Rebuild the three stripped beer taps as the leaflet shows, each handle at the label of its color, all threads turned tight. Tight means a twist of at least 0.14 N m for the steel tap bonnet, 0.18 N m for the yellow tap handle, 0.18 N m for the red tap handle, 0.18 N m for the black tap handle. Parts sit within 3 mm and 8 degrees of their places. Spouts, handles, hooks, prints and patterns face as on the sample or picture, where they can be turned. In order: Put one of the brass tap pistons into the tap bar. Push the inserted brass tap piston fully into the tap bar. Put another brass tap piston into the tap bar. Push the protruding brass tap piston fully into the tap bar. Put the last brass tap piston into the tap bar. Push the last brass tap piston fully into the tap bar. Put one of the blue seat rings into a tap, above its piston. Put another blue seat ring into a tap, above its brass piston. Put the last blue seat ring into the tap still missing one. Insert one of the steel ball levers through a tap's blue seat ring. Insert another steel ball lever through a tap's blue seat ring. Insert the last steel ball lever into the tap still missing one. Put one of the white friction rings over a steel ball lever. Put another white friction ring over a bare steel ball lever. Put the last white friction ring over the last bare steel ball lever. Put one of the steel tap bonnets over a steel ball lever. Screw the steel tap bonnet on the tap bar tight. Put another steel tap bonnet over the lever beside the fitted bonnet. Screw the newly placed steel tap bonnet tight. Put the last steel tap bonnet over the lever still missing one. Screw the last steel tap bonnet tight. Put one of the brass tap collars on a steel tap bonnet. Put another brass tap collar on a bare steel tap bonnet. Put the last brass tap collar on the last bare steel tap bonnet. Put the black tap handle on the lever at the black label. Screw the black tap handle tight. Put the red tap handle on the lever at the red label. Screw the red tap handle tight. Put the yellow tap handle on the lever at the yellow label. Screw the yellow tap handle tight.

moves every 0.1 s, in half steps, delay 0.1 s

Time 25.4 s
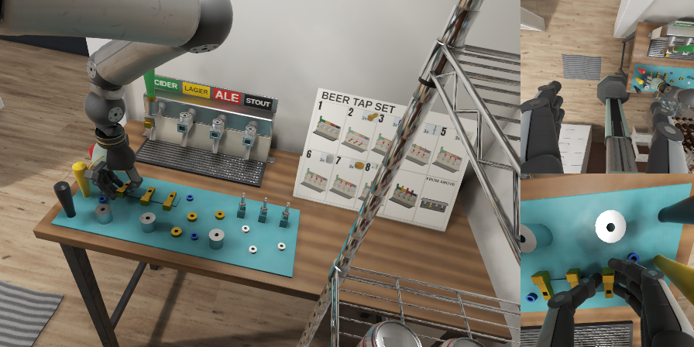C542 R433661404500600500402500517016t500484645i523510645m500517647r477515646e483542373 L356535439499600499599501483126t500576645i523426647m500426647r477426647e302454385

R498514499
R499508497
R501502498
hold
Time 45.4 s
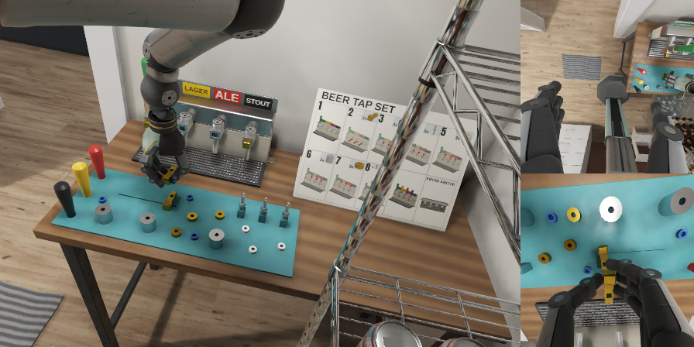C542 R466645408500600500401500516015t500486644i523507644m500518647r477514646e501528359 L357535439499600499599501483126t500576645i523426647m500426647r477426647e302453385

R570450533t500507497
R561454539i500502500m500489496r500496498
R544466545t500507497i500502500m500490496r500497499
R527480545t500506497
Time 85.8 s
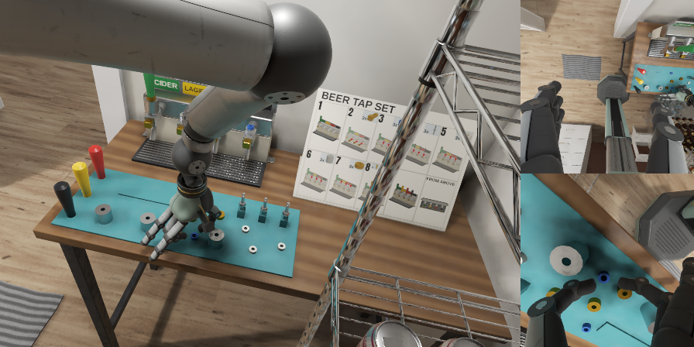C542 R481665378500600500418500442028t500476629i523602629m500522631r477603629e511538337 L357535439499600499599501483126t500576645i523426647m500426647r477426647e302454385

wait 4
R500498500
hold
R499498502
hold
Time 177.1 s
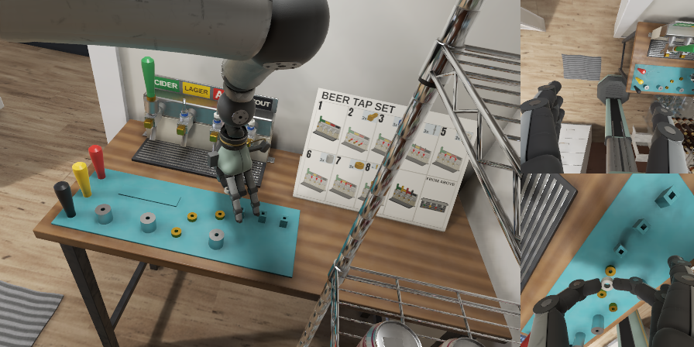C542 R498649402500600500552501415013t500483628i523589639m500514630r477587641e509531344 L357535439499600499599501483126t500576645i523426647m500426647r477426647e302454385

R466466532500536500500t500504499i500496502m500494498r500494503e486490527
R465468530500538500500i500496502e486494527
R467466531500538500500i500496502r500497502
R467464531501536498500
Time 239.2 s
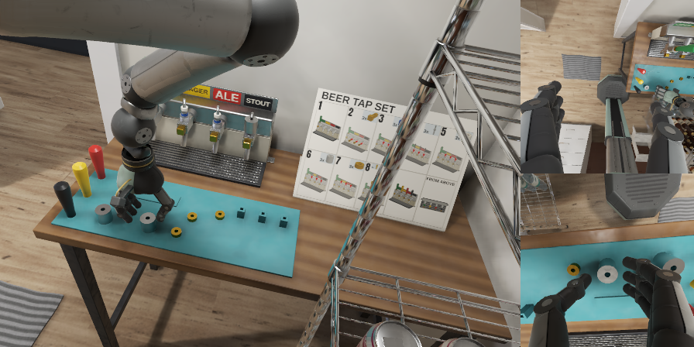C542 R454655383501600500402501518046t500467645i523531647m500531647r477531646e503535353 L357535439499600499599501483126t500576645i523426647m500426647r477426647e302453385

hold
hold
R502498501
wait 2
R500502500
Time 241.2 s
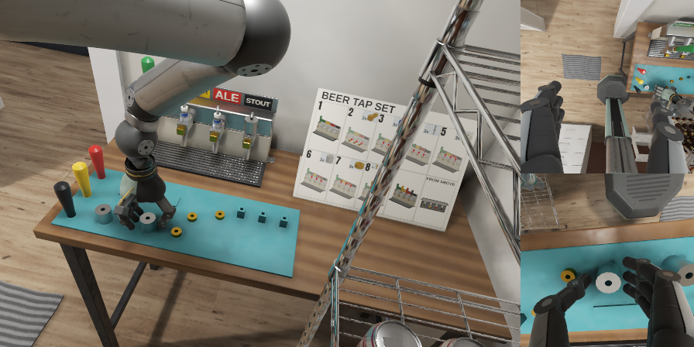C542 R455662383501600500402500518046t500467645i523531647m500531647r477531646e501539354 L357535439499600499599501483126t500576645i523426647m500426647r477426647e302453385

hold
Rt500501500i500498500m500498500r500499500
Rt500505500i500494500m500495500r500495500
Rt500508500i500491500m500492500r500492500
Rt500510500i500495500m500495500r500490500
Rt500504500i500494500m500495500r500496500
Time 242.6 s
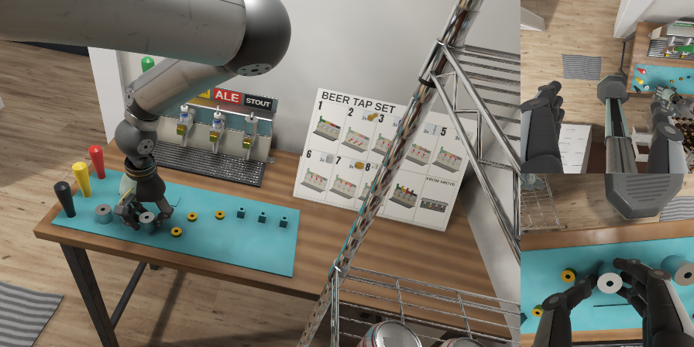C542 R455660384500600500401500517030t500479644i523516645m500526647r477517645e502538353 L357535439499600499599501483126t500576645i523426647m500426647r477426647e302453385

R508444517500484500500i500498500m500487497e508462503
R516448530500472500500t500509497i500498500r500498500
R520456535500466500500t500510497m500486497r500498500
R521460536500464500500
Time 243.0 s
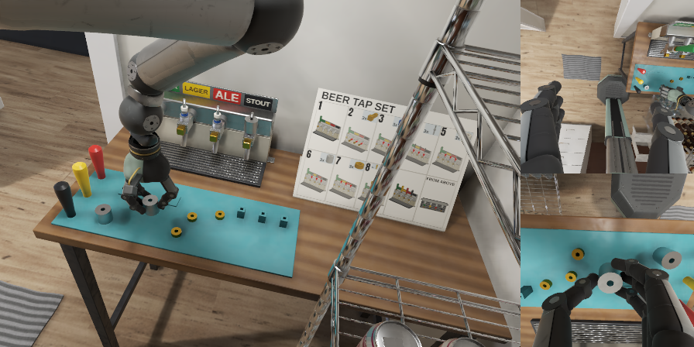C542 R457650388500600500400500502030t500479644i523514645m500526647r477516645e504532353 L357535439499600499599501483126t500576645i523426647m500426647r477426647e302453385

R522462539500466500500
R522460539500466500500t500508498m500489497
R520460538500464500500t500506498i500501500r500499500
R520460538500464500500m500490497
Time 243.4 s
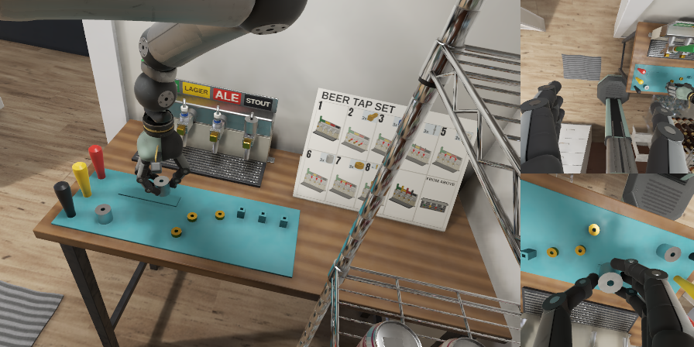C542 R462642397500600500403500476030t500479644i523514645m500526648r477516645e504526354 L357535439499600499599501483126t500576645i523426647m500426647r477426647e302453385

R518462537500466500500t500505499i500502501r500501500
R518462537501466498500t500504499e490472518
R520462538501464498500m500489497
R521462536500466500500
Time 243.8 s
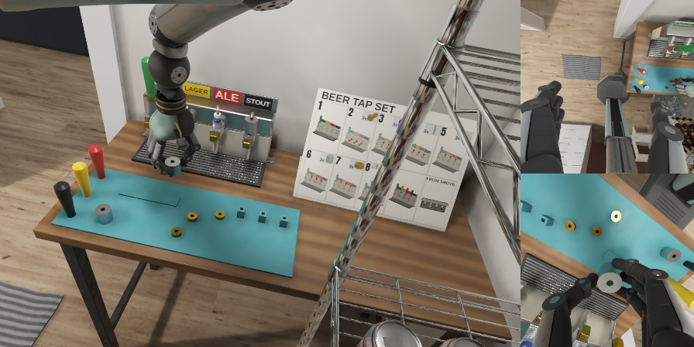C542 R468633406500600501415501448030t500478645i523516646m500526647r477516645e503519356 L357535439499600499599501483126t500576645i523426647m500426647r477426647e302453385

R521460536500466500500
R521462536500466500500
R520462538500464500500
R518462537500464500500
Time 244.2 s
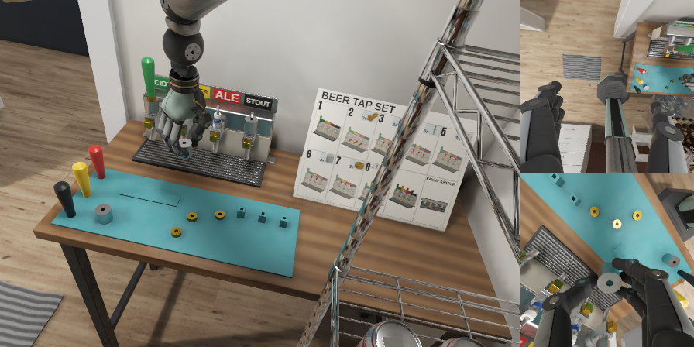C542 R472626414500600500429500430030t500478645i523516646m500526647r477517645e502515357 L357535439499600499599501483126t500576645i523426647m500426647r477426647e302453385

R520460538500466500500
R521460536501466498500
R520460535501464498500
R520462535500464500500
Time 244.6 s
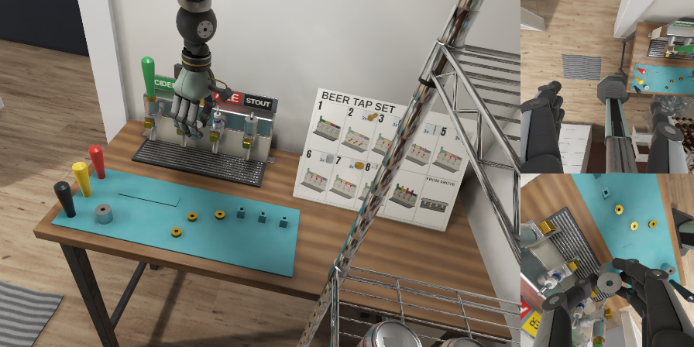C542 R477617422500600501450501413030t500478645i523516646m500526647r477517645e500510360 L357535439499600499599501483126t500576645i523426647m500426647r477426647e302453385

R520460538500464500500
R520462538500466500500e481490521
R519464542500466500500
R521470548500468500500
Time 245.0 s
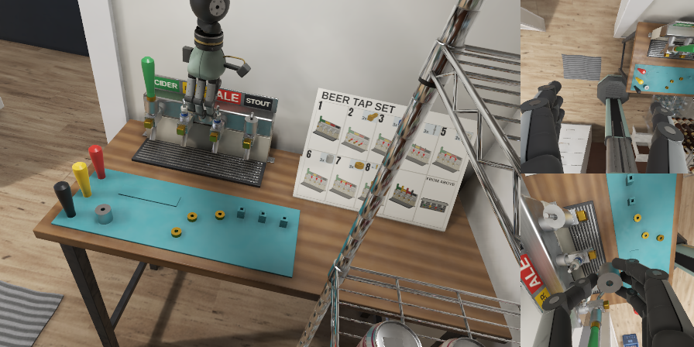C542 R482610431499600500475500403030t500478645i523516646m500526647r477517645e497506364 L357535439499600499599501483126t500576645i523426647m500426647r477426647e302453385

R519484554501476498500
R513500555501486498500
R508508544501492498500
R502508528e471528529
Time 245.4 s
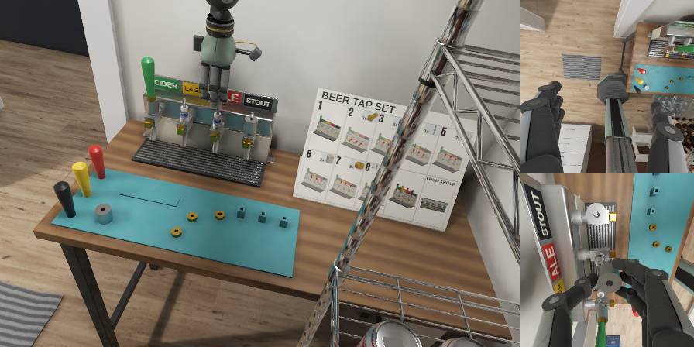C542 R487608444500600500491500400030t500478645i523516646m500526647r477517645e487507374 L357535439499600499599501483126t500576645i523426647m500426647r477426647e302453385

R501504513e480526518
hold
hold
hold
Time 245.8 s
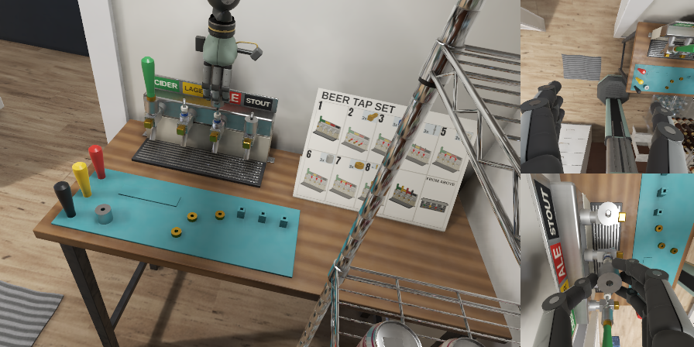C542 R487609446500600500491500400030t500478645i523516646m500526647r477517645e486510375 L357535439499600499599501483126t500576645i523426647m500426647r477426647e301453385

hold
hold
hold
hold
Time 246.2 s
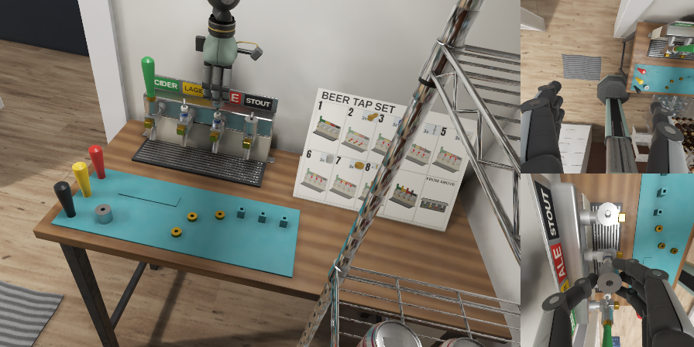C542 R487609446500600501491501400030t500478645i523516646m500526647r477517645e486510375 L357535439499600499599501483126t500576645i523426647m500426647r477426647e302453385

R496496495
R497496493
hold
hold
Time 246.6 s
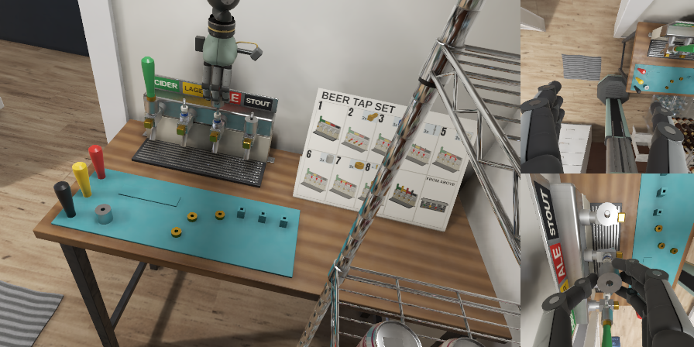C542 R487609445500600501491501400030t500478645i523516646m500526647r477517645e486510375 L357535439499600499599501483126t500576645i523426647m500426647r477426647e301453385

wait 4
R497506501
R499516502
R499526502
R500530500502500501500
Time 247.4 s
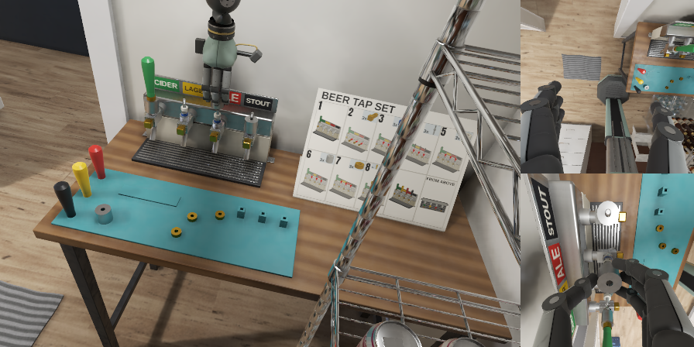C542 R487612446500600501491501400030t500478645i523516646m500526647r477517645e485512376 L357535439499600499599501483126t500576645i523426647m500426647r477426647e302453385

R498528496
R498522496
R498514496
R498510496
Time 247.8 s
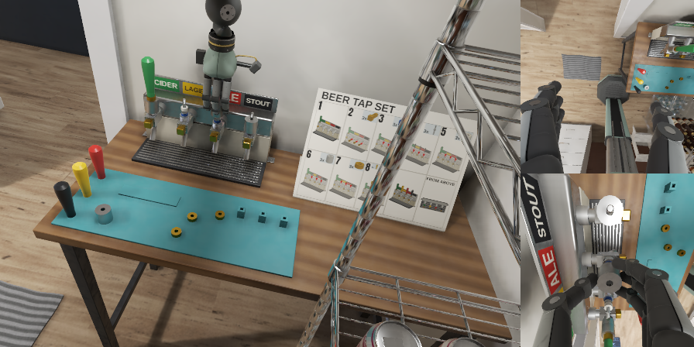C542 R487618446499600501491501400030t500478645i523516646m500526647r477517645e485515376 L357535439499600499599501483126t500576645i523426647m500426647r477426647e301453385

R497510498
R497514498
R498516496
R498514496
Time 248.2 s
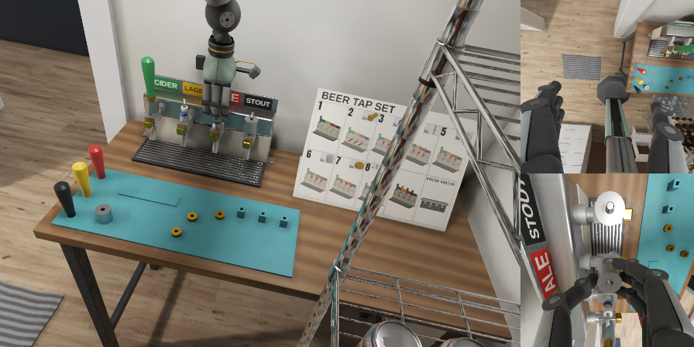C542 R487621446500600501491501400030t500478645i523516646m500526647r477517645e484517377 L357535439499600499599501483126t500576645i523426647m500426647r477426647e301453385

R499506497
R497500498
hold
hold
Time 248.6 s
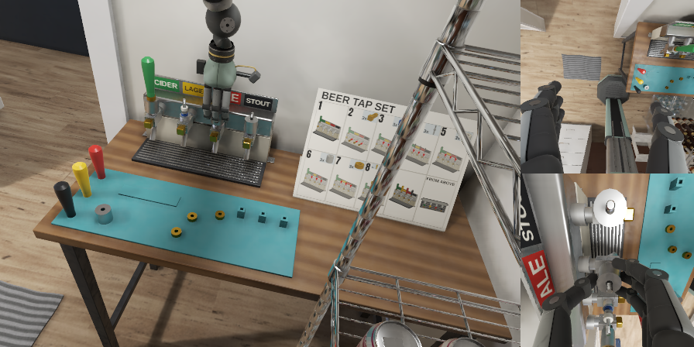C542 R487623446500600501491501400030t500478645i523516646m500525647r477517645e484519377 L357535439499600499599501483126t500576645i523426647m500426647r477426647e302453385

hold
R497498498500516500500
R497498498500534500500
R498500496501552498500
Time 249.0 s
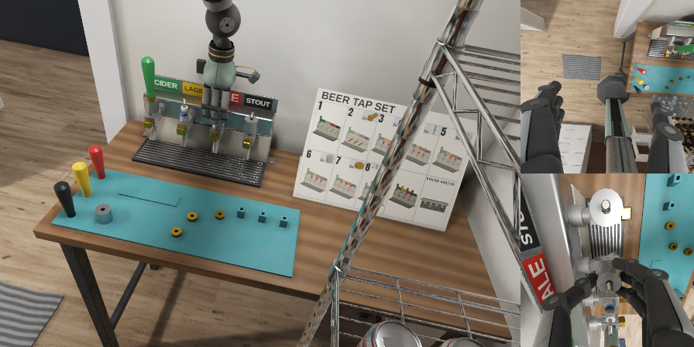C542 R487623446500600501479501402030t500478645i523516646m500525647r477517645e484520377 L357535439499600499599501483126t500576645i523426647m500426647r477426647e302453385

R499498497501568498500
R498498499500584500500
R498500499500596500500m500489497
R499498497501600498500t500506499
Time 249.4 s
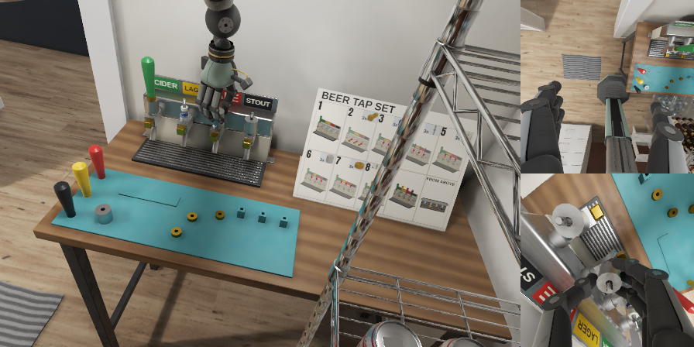C542 R488623446500600501435500424030t500478645i523516646m500525647r477517645e484522376 L357535439499600499599501483126t500576645i523426647m500426647r477426647e302453385

R499498497501602498500r500499500
R499500497501602498500
R499498497501600498500m500490498
R499500497501602498500t500505499m500491498r500501501e490506508
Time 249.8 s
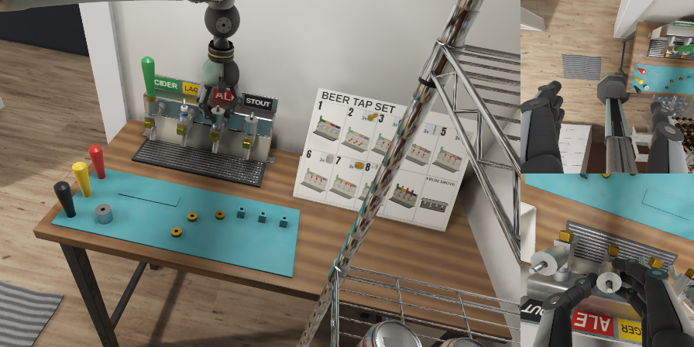C542 R488623445501600500400501499030t500478645i523516646m500525647r477516645e485527376 L357535439499600499599501483126t500576645i523426647m500426647r477426647e302453385

R499500497501602498500t500504499i500501500
R499498497501602498500m500492498e491500506
R501500496501602498500t500503499i500502500r500501500e492498509
R501500496501602498500m500493499r500501500e493498507
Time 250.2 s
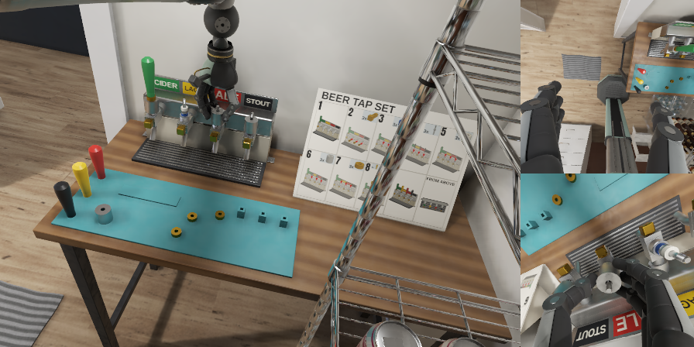C542 R487623445501600499427501568030t500477645i523517646m500525647r477517646e484527376 L356535439499600499599501483126t500576645i523426647m500426647r477426647e302453385

R501500496501602498500e492500504
R501498496500602500500t500504499m500492498e490502508
R501500496500600500500t500506498i500499500m500491498r500499500
R499500494501600498500e495502504
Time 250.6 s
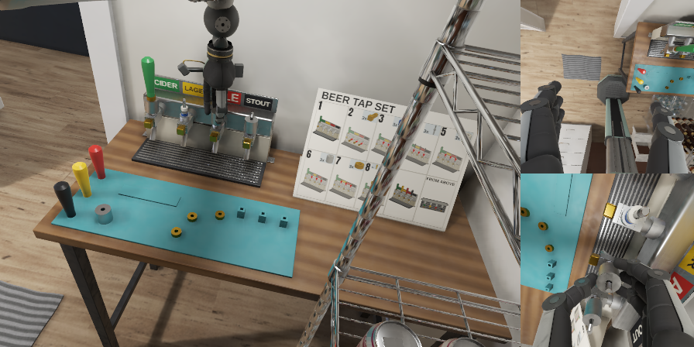C542 R487623445500600499484501599031t500477645i523518646m500525647r477518646e484526376 L356535439499600499599501483126t500576645i523426647m500426647r477426647e302453385

R499500494501602498500t500507498i500498500m500491498
R499498494501602498500t500506498e494502505
R499500494500600500500
R498500496500602500500
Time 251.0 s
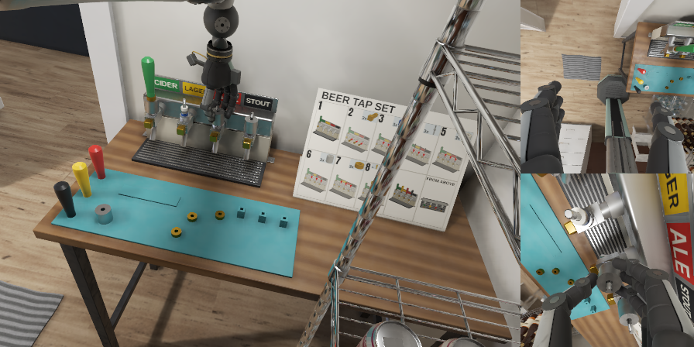C542 R486623445500600499556501583030t500478645i523516646m500526647r477517646e484527376 L356535439499600499599501483126t500576645i523426647m500426647r477426647e301453385

R498500496500594500500t500504499i500501500m500491498
R499498494498556499500
R499498494498522499500m500492498
hold
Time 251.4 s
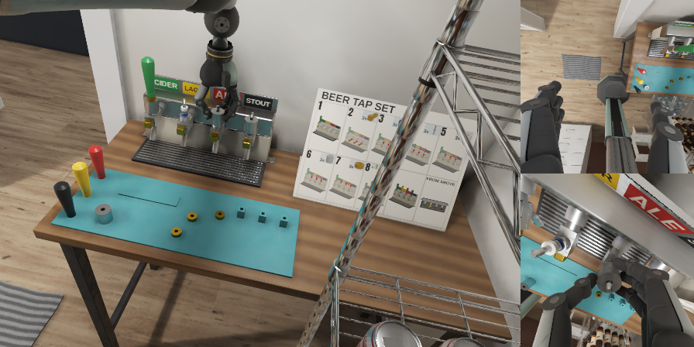C542 R486624445499600499591501541030t500478645i523517646m500526647r477517646e484530376 L357535439499600499599501483126t500576645i523426647m500426647r477426647e301453385

Rm500491498
Rt500503499m500493499
R499500494500498500500t500501500m500498500
R499500494500496500500t500499500m500501500
R499500494500492500500i500501500r500501500
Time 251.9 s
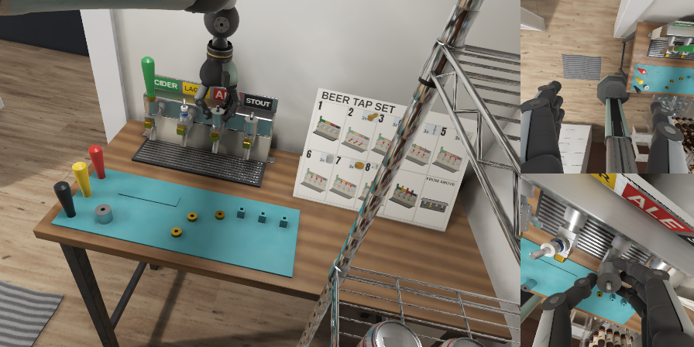C542 R486624445499600499591501541031t500477645i523517646m500526647r477517646e484530376 L357535439499600499599501483126t500576645i523426647m500426647r477426647e301453385

R499498494500488500500t500499500i500502500m500501500r500502500
R499498497500476500500t500499500i500502500e491490506
R499496497500458500500t500497500i500504500m500503500r500504500
R499496497500430500500t500494500i500509501m500505500r500509501
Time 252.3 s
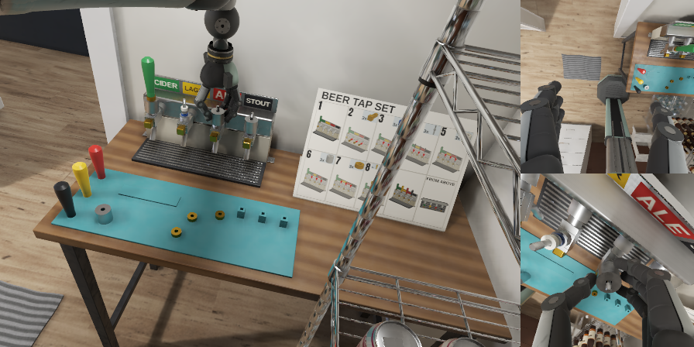C542 R487624445499600499584501554034t500476645i523518646m500528647r477519646e484529376 L357536439499600499599501483126t500576645i523426647m500426647r477426647e301453385

R499496497500408500500i500509501m500504500r500509501
R501498496500396500500m500501499r500507500
R499496497500394500500m500498499
R501498496499396502500i500502500e488482511
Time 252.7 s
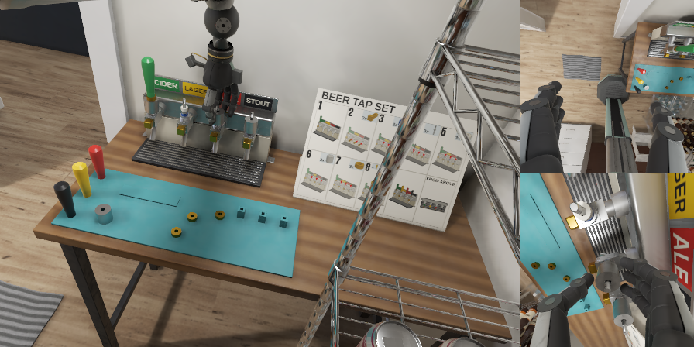C542 R487624445501600499521501598042t500471645i523527647m500531647r477528646e484525376 L357535439499600499599501483126t500576645i523426647m500426647r477426647e302453385

R499496497499396502500m500498500r500501500
R499496497500396500500
R498498499500396500500
R499498497499396502500
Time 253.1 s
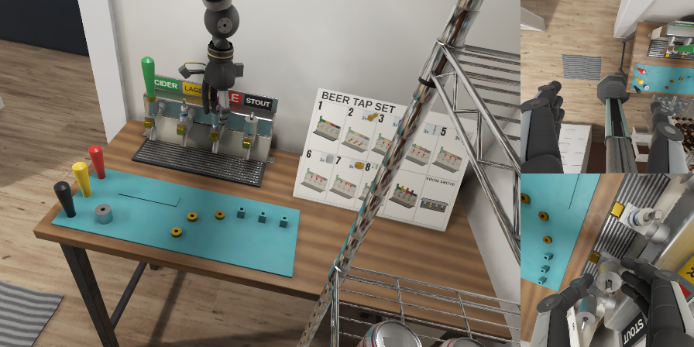C542 R488624445501600499446501584041t500470645i523528647m500529647r477528646e483521377 L357535439499600499599501483126t500576645i523426647m500426647r477426647e301453385

R497498498499396502500
R498498499500396500500e491498506
R498496499500396500500
R499498497499396502500e492504504
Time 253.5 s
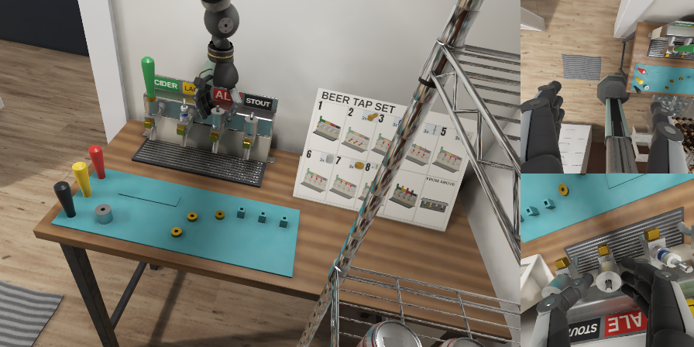C542 R487624445501600500405501531041t500470645i523528647m500529647r477528646e483519378 L357535439499600499599501483126t500576645i523426647m500426647r477426647e301453385

R498498499499394502500e495510504
R497498498500396500500e496508502 Le507500505
R497496498502396501500
R497496498502396501500e495502504
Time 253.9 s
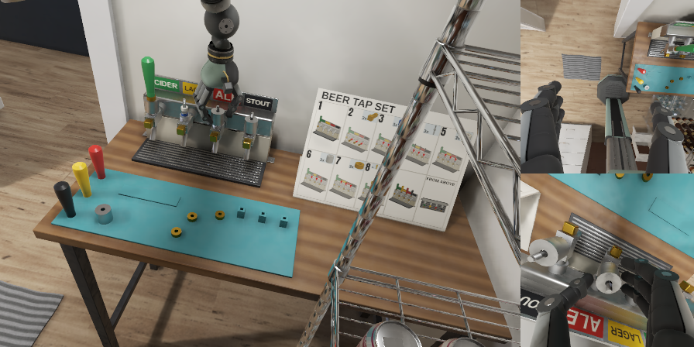C542 R487623446500600501416501446041t500470645i523529647m500529647r477528646e484518377 L357535439499600500599501483126t500576645i523426647m500426647r477426647e302453385

R496502495500394500500e494514505
R498498499500394500500e491508506 Le507504505
R497500498500396500500
R496494499500396500500e491502503
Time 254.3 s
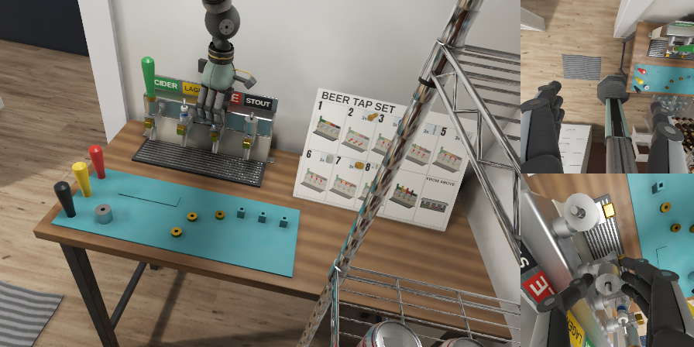C542 R487624446500600501479501402041t500470645i523529647m500529647r477528646e484518377 L357536439499600499599501483126t500576645i523426647m500426647r477426647e301453385

R495494497500396500500e494508505
R497498493499394502500
R496498495499396502500e488506507
R497498498500396500500e489510505
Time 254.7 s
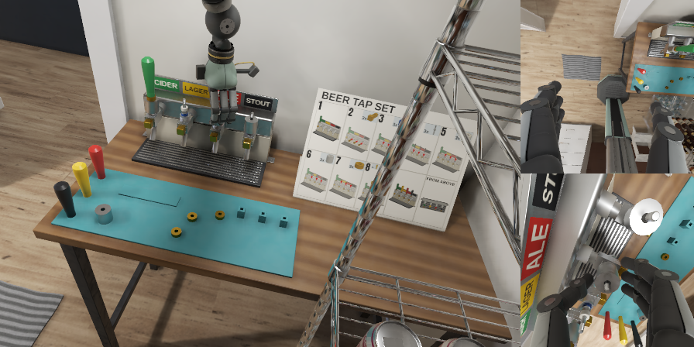C542 R487624446499600500555501416041t500470645i523529647m500529647r477528646e483518377 L357535439499600499599501483126t500576645i523426647m500426647r477426647e301453385

R499498494500396500500e492506504
R498498496500394500500
R498498496500402500500
R498496496500440500500
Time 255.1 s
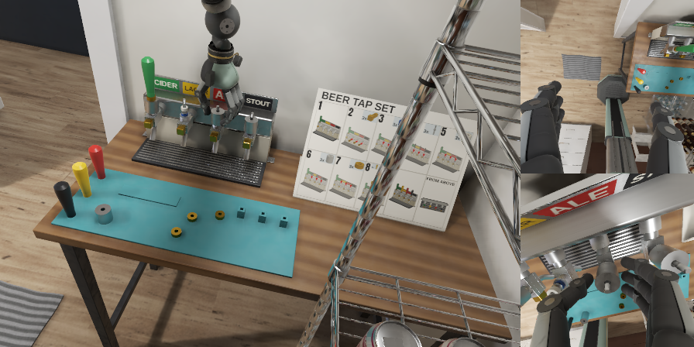C542 R487624445499600500595501469041t500470645i523529647m500529647r477528646e483518378 L357535439499600499599501483126t500576645i523426647m500426647r477426647e301453385

R498496496500478500500
hold
hold
Rt500502500i500498500m500498500r500499500
R497498498500502500500t500505500i500495500m500495500r500495500
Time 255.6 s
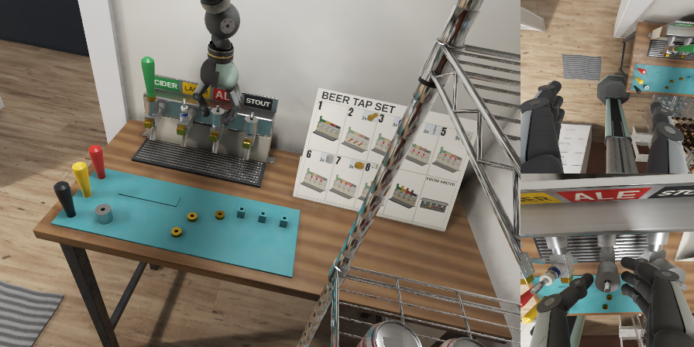C542 R487624445499600500599501487041t500470645i523528647m500529647r477528646e482516378 L357535439499600499599501483126t500576645i523426647m500426647r477426647e301453385

R497498498500504500500t500505500i500495500r500492500
R497496498500504500500t500505500i500495500m500495500r500495500
R497496498500508500500t500505500i500495500m500500499r500495500
R497498498500514500500t500505500i500495500m500501500r500496500
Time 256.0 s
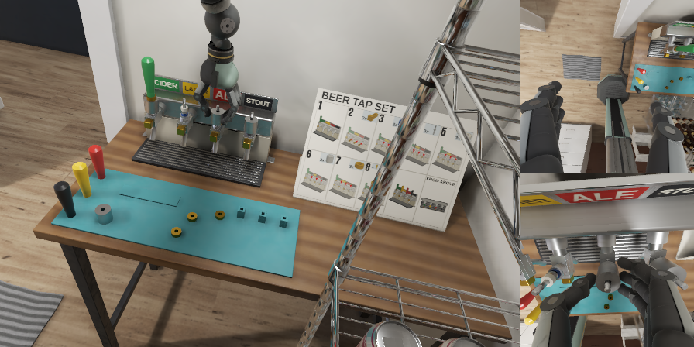C542 R486624445499600499599501483033t500475645i523522647m500526647r477522646e482516378 L357535439499600499599501483126t500576645i523426647m500426647r477426647e301453385

R497498498500532500500t500506498i500498499m500495499r500498499
R498498496501550498500t500512495i500495498m500490498r500495498
R499498497501574498500t500517492i500493497m500486496r500493497
R500498500500592500500t500513495i500495499m500488497r500495499
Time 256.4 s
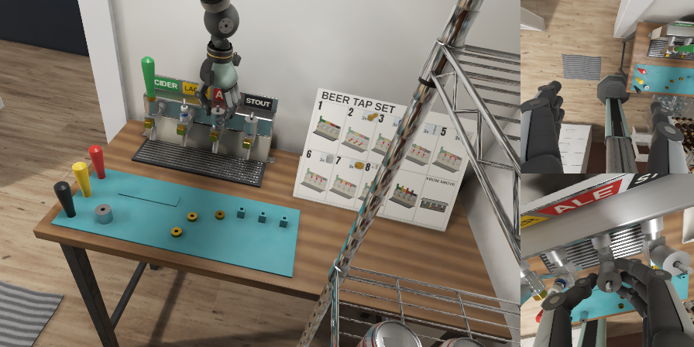C542 R486624446499600500586501449029t500479644i523517645m500526647r477516645e483519377 L356535439499600499599501483126t500576645i523426647m500426647r477426647e301453385

R501498498500602500500t500508498i500499500m500489498r500499500
R501496498501602498500t500508498m500488498r500500501
R501498498501604498500t500511497i500499500m500487497r500499500
R501498498501604498500t500513495m500486496
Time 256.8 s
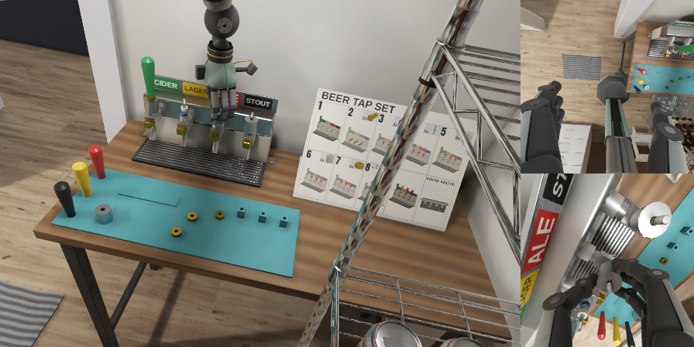C542 R486624446499600501535501406029t500479644i523515645m500526647r477515645e484522377 L356535439499600499599501483126t500576645i523426647m500426647r477426647e301453385

R502498497501604498500t500515494i500497499m500485496r500497499
R501498496500602500500
R501498496500602500500t500513496
R501498496501602498500t500514495i500498500m500484496e492512504
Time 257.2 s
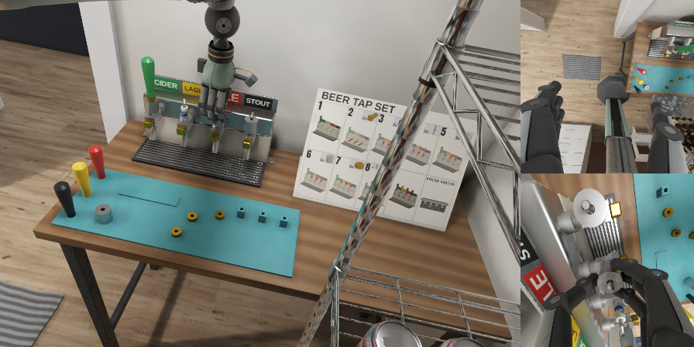C542 R487624446500600500451500413028t500480644i523513644m500526647r477512644e484528376 L357535439499600499599501483126t500576645i523426647m500426647r477426647e301453385

R499498494501604498500t500512496i500499500m500485496e493502503
R500498493501602498500m500484496
R499498494501604498500e491502506
R499498494501604498500t500511496m500485496r500501500e491496506
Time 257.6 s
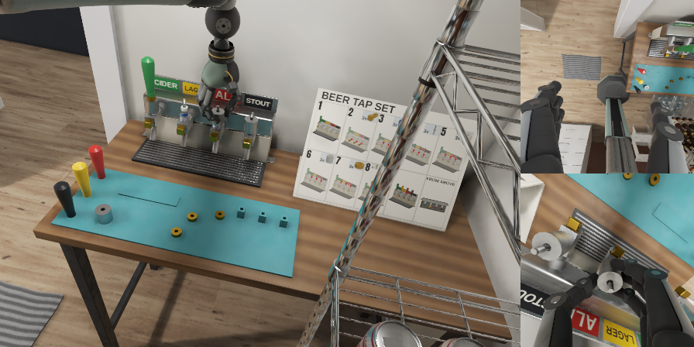C542 R488624446501600500404501472029t500480644i523513645m500526647r477512644e484528376 L357535439499600499599501483126t500576645i523426647m500426647r477426647e301453385

R497498493501604498500
R497498493501602498500t500510497i500501500r500501501e493502503
R497498493500604500500e490496508
R497498493500604500500
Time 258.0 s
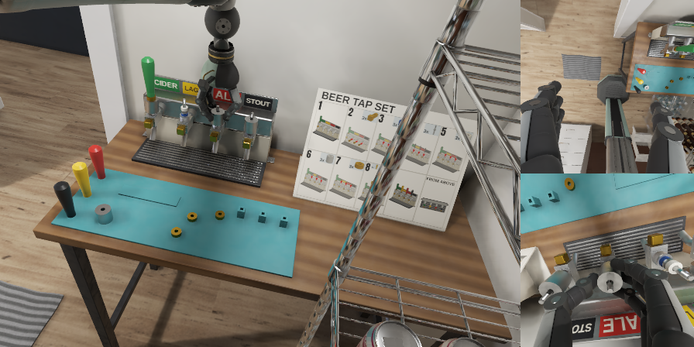C542 R488624445501600500408501539029t500480645i523514645m500526647r477513644e484528375 L357535439499600499599501483126t500576645i523426647m500426647r477426647e301453385

R496498495501604498500e492502504
R496498495501602498500t500509497m500487497e492496509
R496498495501602498500r500501500
R495498497500604500500e489502509
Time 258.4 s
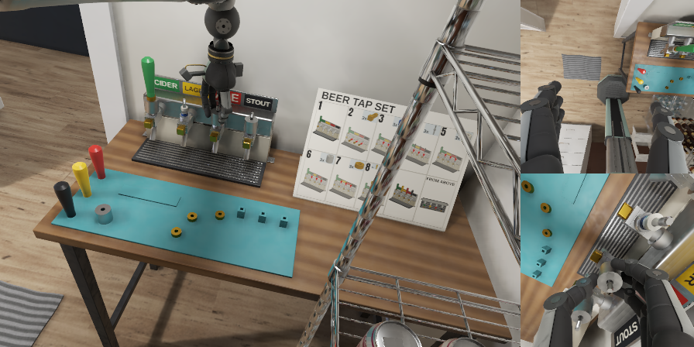C542 R487624445501600499471501596029t500480645i523514645m500526647r477513645e485527375 L357535439499600499599501483126t500576645i523426647m500426647r477426647e301453385

R495498497500604500500t500508497
R495498497501604498500e492500509
R497498498500602500500t500509497e489498509
R497498498500604500500t500510497r500499500
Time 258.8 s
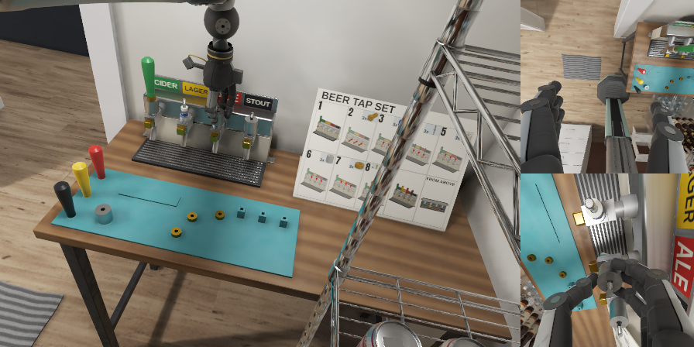C542 R487624445499600499546501589029t500479645i523514645m500526647r477514645e484527376 L357535439499600499599501483126t500576645i523426647m500426647r477426647e301453385

R497498498501604498500i500499500m500487497e491512506
R497498498501596498500
R497500498500560500500
R498498496500524500500t500508497i500501500m500488497r500501500
